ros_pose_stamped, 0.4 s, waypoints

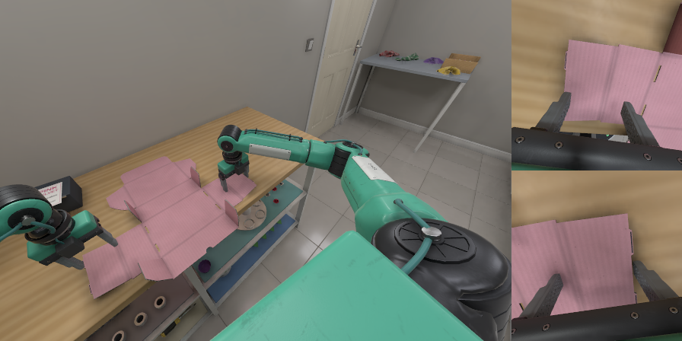R 609 -277 17, 2 -3 -100, 17 -99 3, 98. L 531 176 80, 1 -8 -100, 17 -98 8, 70. Base. Head -34 43. Camera 124 -48 568, 61 -41 -68, -56 -83 0
right_pose: {position: {x: 0.6089, y: -0.2767, z: 0.0167}, orientation: {x: 0.996, y: 0.085, z: 0.007, w: 0.017}}
right_gripper: {position: 0.0980}
left_pose: {position: {x: 0.5313, y: 0.1759, z: 0.0796}, orientation: {x: 0.996, y: 0.085, z: 0.003, w: 0.042}}
left_gripper: {position: 0.0700}
base: {forward: 0.0000, left: 0.0000, turn_left: 0.000}
head: {pan: -0.589, tilt: 0.743}

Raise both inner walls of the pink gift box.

right_pose: {position: {x: 0.6099, y: -0.2822, z: 0.0261}, orientation: {x: 0.994, y: 0.084, z: 0.001, w: -0.073}}
right_gripper: {position: 0.0840}
left_pose: {position: {x: 0.5278, y: 0.1928, z: 0.0232}, orientation: {x: 0.994, y: 0.085, z: 0.008, w: 0.074}}
base: {forward: 0.0000, left: 0.0001, turn_left: 0.000}
